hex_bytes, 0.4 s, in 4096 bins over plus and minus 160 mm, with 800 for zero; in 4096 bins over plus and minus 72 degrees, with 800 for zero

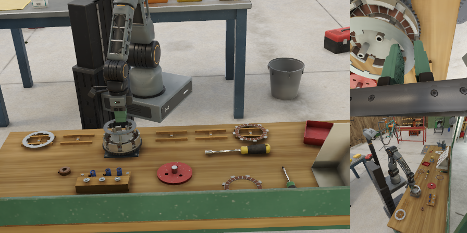R -236 836 1488, -1 100 0, 0 0 100, 18. Base. Camera 1740, -2 49 87, 100 4 0

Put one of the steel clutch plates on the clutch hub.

7EC7FA82D800800800FFF800800800
